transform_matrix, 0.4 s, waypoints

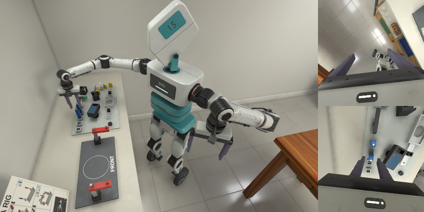R 506 -504 145, 0 0 -100, -85 53 0, 46. L 315 415 349, 0 0 -100, 48 -88 0, 128. Base. Camera 773 535 989, -56 -49 -67, -69 73 4
right matrix: -0.534 -0.845 0.001 0.506 -0.845 0.534 -0.002 -0.504 0.001 -0.002 -1.000 0.145; gripper: 0.046
left matrix: 0.878 0.478 0.000 0.315 0.478 -0.878 0.001 0.415 0.000 -0.001 -1.000 0.349; gripper: 0.128
base: 0.000 0.000 0.000

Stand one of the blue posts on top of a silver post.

right matrix: -0.534 -0.845 0.000 0.506 -0.845 0.534 -0.001 -0.504 0.001 0.000 -1.000 0.079
left matrix: 0.878 0.478 0.000 0.316 0.478 -0.878 0.001 0.415 0.001 -0.001 -1.000 0.349
